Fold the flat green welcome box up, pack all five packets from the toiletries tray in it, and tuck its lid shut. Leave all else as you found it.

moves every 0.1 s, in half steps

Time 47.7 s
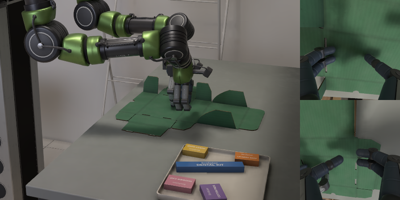C520 R534628581513599509471512405025t500478629i512521631m488521631e436577570 L528636617505600499470501405062t500540639i512461640m488461640e455578675

R502502501500500500500
R502500501
R499502496 Lm500498503
R493508469503504505500
R484518441505508512500
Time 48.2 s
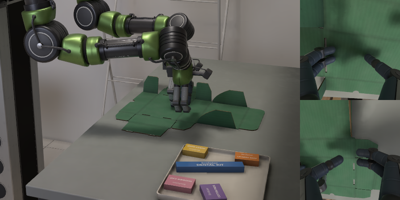C520 R533628579513599508470512405025t500478629i512521631m488521631e436577570 L528636617505600499470500405062t500540639i512461640m488461640e455578675

R477534424506508514500
R472546425506506514500
R478550449503504509500
R488544476
R497530495
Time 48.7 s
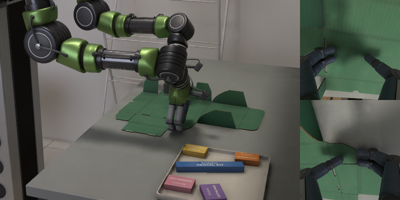C520 R528637566505599512465513407025t500478629i512521631m488521631e437577567 L528636617505600499470500405062t500540639i512461640m488461640e455578675

R503516503
R505506510
R507504517
hold
hold
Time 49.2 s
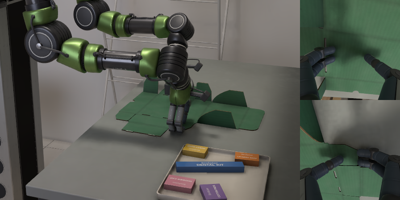C520 R529638567505599511464512407027t500478629i512522631m488522630e438576567 L528636617505600499470500405062t500540639i512461640m488460640e455578675

hold
R502502507m500498500
R502500507
R502496507i500497500m500497500 Lt500502501
R502490507
R502484507i500496499
R504480507m500495499
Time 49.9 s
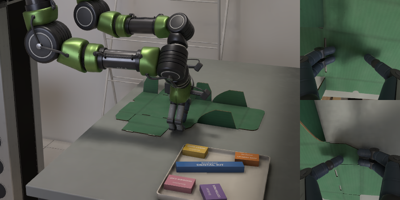C520 R529637568505599511465512407028t500478629i512523632m488523632e437577567 L528636617505600499470500405062t500540639i512461640m488460640e455578675

R505474512i500495498
R507470517i500494498m500494498
R509466526
R511464533i500493497m500493497
R515466542499500498500m500492497 Lm500499502
